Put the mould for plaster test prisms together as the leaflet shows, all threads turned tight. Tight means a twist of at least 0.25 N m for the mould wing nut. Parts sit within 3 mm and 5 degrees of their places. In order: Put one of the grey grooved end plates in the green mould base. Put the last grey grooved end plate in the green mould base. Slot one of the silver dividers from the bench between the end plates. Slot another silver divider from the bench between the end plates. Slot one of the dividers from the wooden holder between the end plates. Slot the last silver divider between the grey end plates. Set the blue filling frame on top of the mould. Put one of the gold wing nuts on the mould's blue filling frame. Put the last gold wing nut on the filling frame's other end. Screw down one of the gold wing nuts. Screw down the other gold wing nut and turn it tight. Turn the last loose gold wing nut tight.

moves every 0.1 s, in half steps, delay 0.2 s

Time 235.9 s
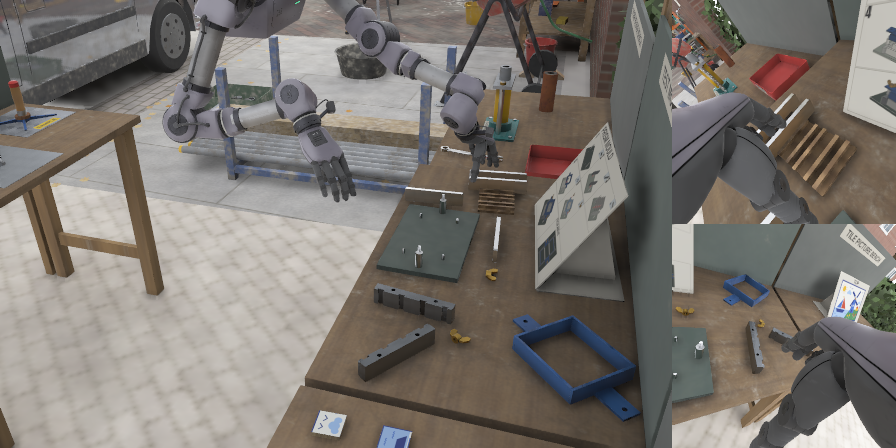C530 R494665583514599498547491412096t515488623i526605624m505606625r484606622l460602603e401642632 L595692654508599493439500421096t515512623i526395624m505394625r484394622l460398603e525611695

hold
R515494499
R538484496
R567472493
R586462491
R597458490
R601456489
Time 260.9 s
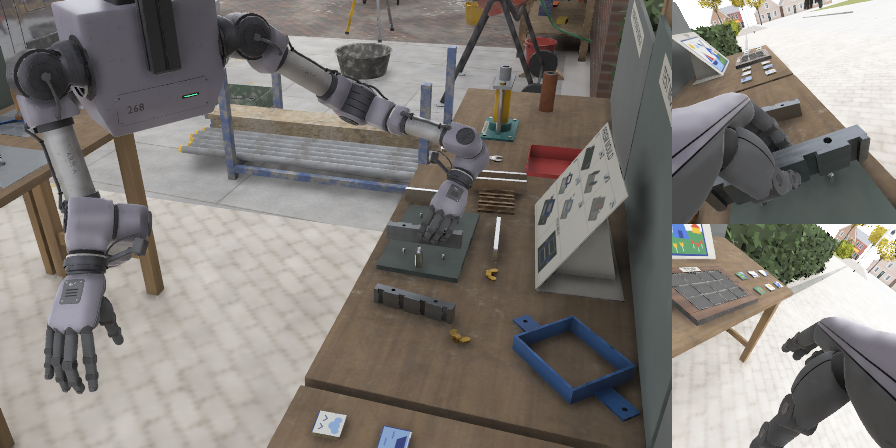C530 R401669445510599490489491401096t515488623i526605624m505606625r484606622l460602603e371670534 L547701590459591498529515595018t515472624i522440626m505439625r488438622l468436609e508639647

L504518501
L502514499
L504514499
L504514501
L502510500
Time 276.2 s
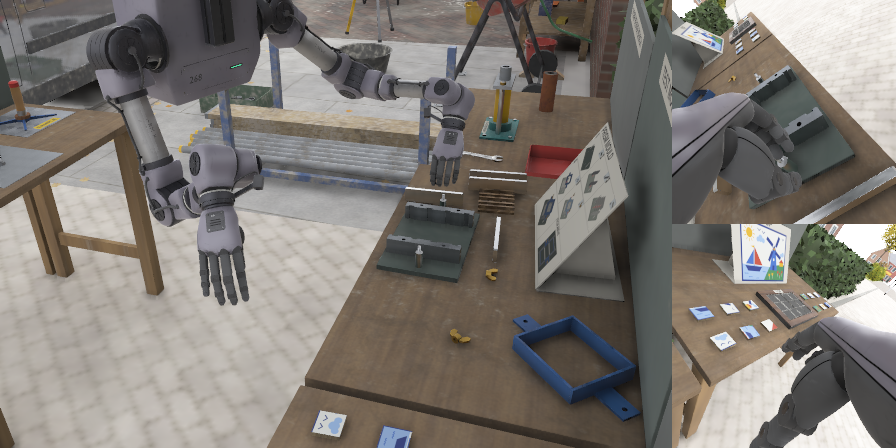C530 R449670498512599492510491401096t515488623i526605624m505606625r484606622l460602603e400670579 L564698656490599504531499595024t515473625i522433626m505433625r487434622l468432609e508644714

L502514533506496518500
hold
hold
hold
hold
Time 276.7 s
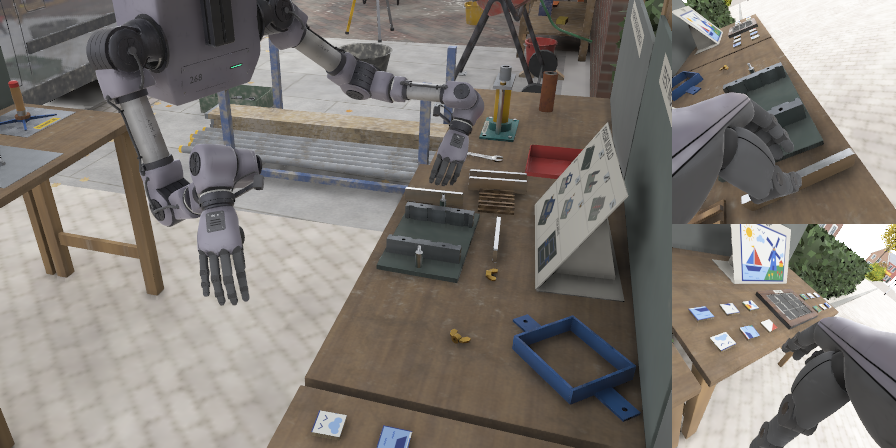C530 R449669497512599492510491401096t515488623i526605624m505606625r484606622l460602603e400670579 L564701666472596508528500596024t515473625i522433626m505433625r487434622l468432609e512644709

hold
hold
L498500500
hold
L498500500
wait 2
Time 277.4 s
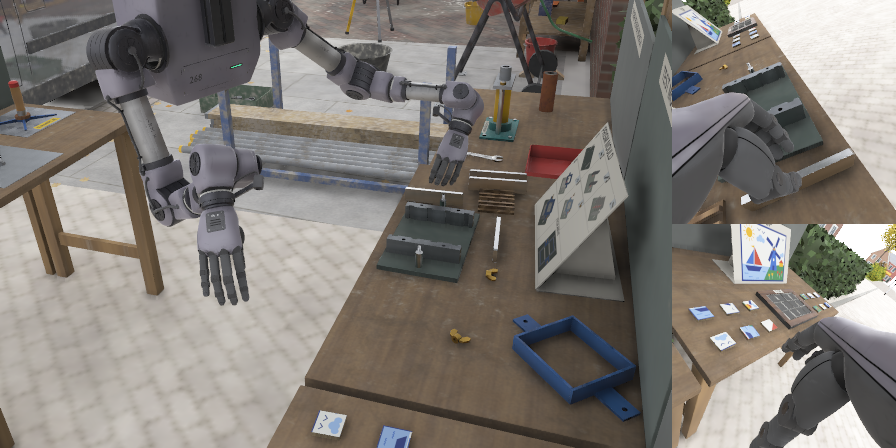C530 R449669497512599492510491401096t515488623i526605624m505606625r484606622l460602603e400670579 L564701666472596508528500596024t515473625i522433626m505433625r487434622l468432609e512644709

L500520500500500502500
L498542500
L498554500
L498554500
L500542500
L500532500
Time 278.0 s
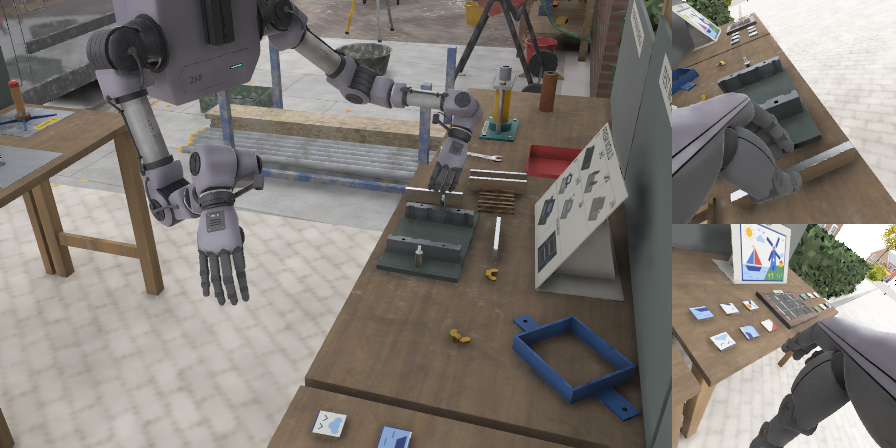C530 R449669497512599492510491401096t515488623i526605624m505606625r484606622l460602603e400670579 L563707666471595508528500596024t515473625i522433626m505433625r487434622l468432609e511646705

L500518500
hold
hold
Lt500498500i500502500m500501500r500502500l500501500
Lt500495500i499506500m500505500r500505500l501504500
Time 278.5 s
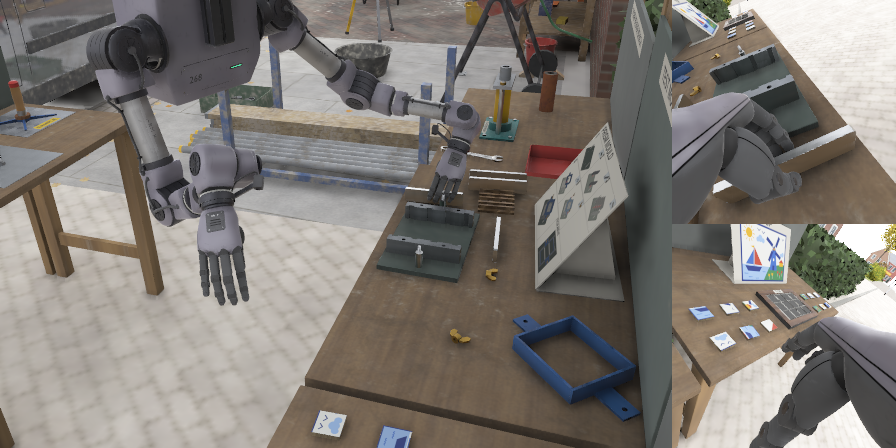C530 R449669497512599492510491401096t515488623i526605624m505606625r484606622l460602603e400670579 L563715666471595508528500596024t515473625i522433626m505433625r487434622l468432609e512648700

Lt500495500
Lt500495500i499506500m500505500r500505500l501504500
Lt500495500i499506500m500505500r500505500l501504500
Lt500495500i499506500m500505500r500505500l501504500
Lt500495500i499506500m500505500r500505500l501504500
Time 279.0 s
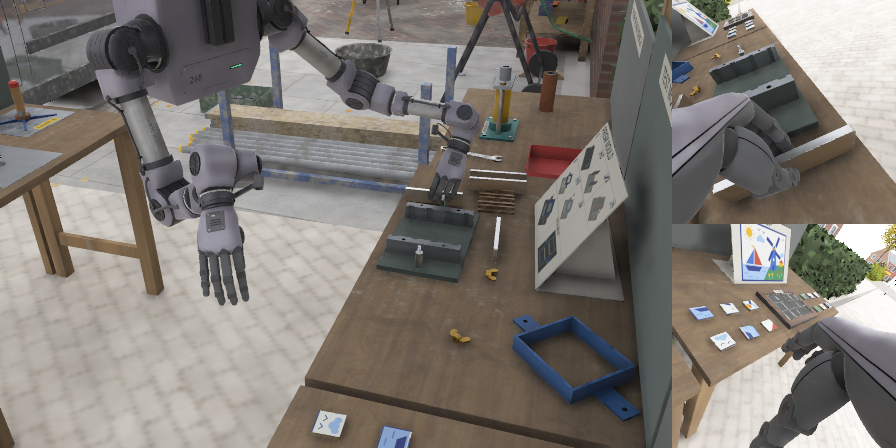C530 R449669497512599492510491401096t515488623i526605624m505606625r484606622l460602603e400670579 L563715666471595508528500596013t515467625i522440626m505439625r488439622l468437609e512648700

Lt500500499i500502499m500505500r500506500l501504500
Lt500497499i500503499m500501500r500501500l501504500
Lt502485495i499509497m500502499r500503499l501506500
Lt503472489i499514495m500504497r500504498l501506500
Lt505465484i498518492m500507496r500505498l501505500
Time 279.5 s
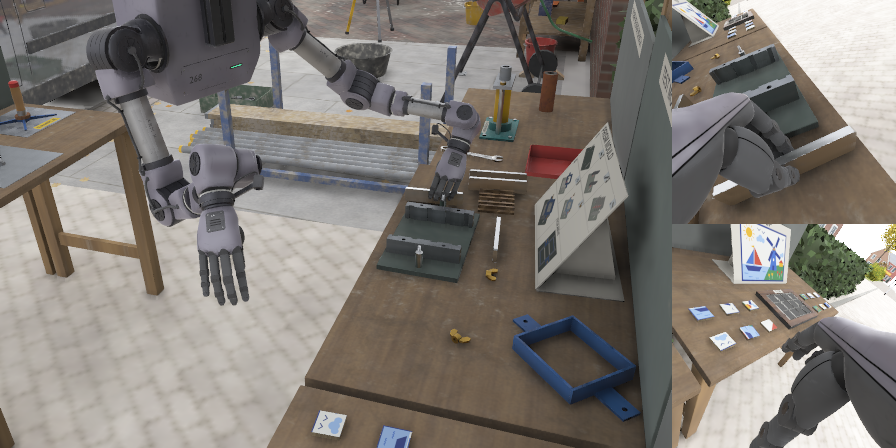C530 R449669497512599492510491401096t515488623i526605624m505606625r484606622l460602603e400670579 L563715666471596508528500596007t515466625i521444626m505444626r488444622l470443609e512648700

Lm500507496l500502499
Li498519492l500503499
hold
Ll500501500
Li498520491
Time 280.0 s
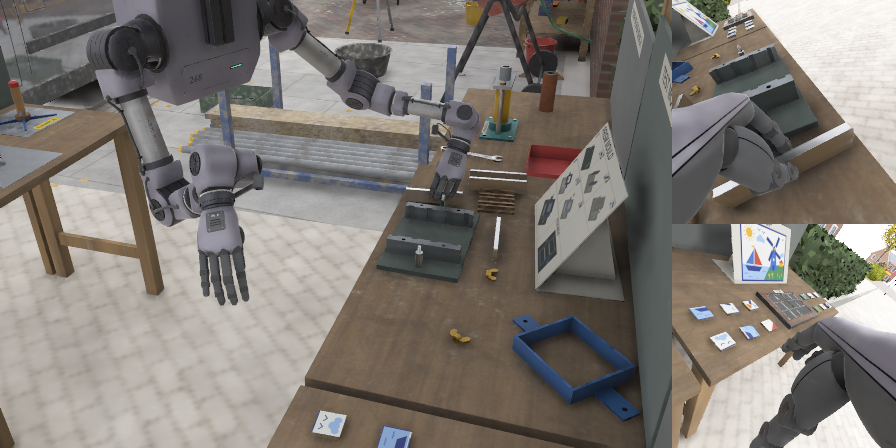C530 R449669498512599492510491401096t515488623i526605624m505606625r484606622l460602603e400670579 L563715666471595508528500596004t515464624i521444626m505444625r489445622l471446609e512648700

L500498500
L500488500
L500474500
L502450500
L504432501l499502499
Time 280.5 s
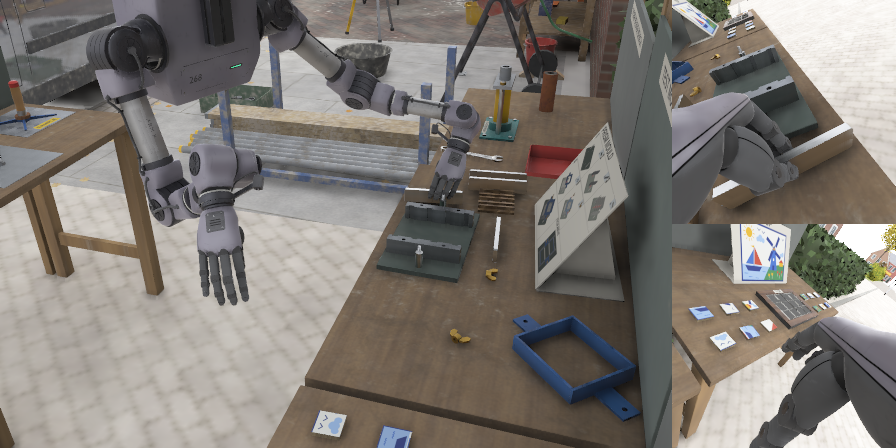C530 R449669497512599492510491401096t515488623i526605624m505606625r484606622l460602603e400670579 L563714666471595508528500596004t515463624i521444626m505444625r489445622l471446609e512648701

L505416497500498500500
L504414491500494500500
L505426481500486500500m500506497l499500500
L505448470500478502500
L508472457498470501500
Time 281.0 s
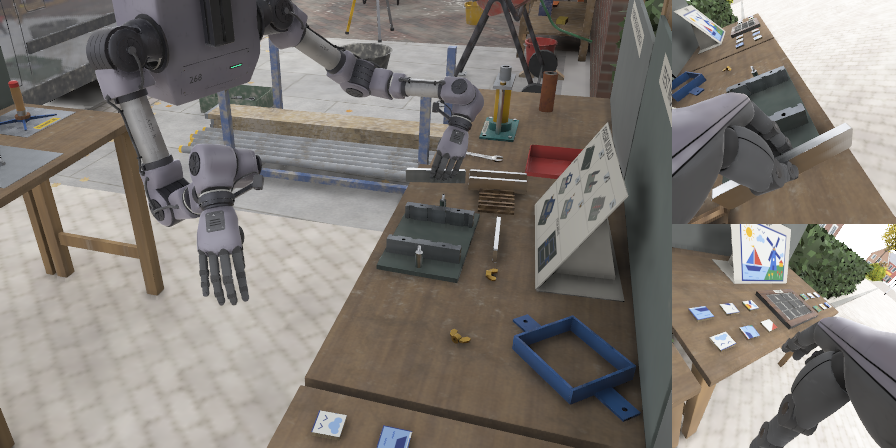C530 R449669497512599492510491401096t515488623i526605624m505606625r484606622l460602603e400670579 L564696665472596508525499597004t515463624i521444626m505444625r489445622l471447609e512642711

L510488449498464500500
L511500445500462500500l499501500
L509502445500462500500t504468484l499501500
L511502443500460500500l499501500
L511502445500462500500l499501500
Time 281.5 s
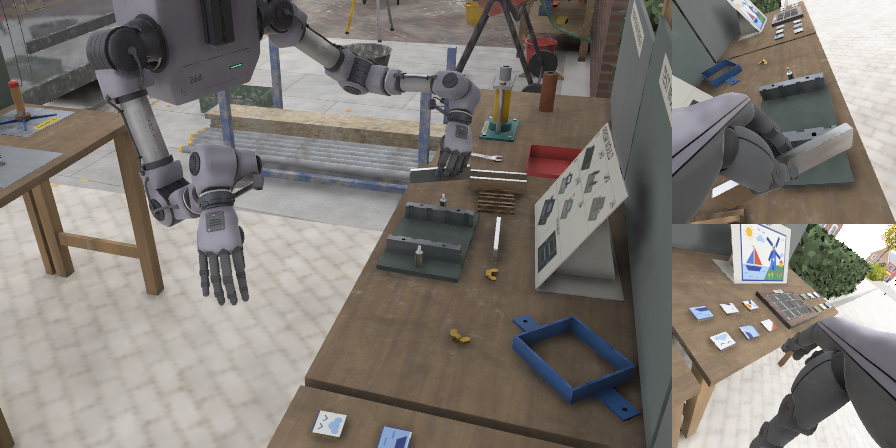C530 R449670498512599492510491401096t515488623i526605624m505606625r484606622l460602603e400670579 L565692653470595499496500600004t515463624i521444626m505444625r489445622l470446609e510642714

L511502443500460500500l499501500
L509500445499462498500t504468485l499502500
L507500442499460498500l499502499
L509502445500460498500l499502499
L509502445500462500500l499502499
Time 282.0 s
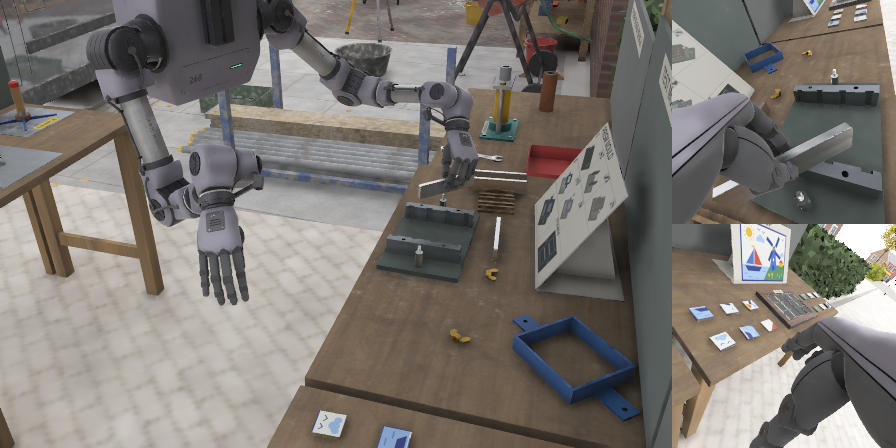C530 R449669497512599492510491401096t515488623i526605624m505606625r484606622l460602603e400670579 L567693638472595489463500593004t515463624i521444626m505444625r489445622l471446609e506649710

L509500445500462500500l498500500
L509498443500462500500l498500500
L509500443500462498500l498500500
L509502445500462498500l498501500
L509500445500460500500l498501500
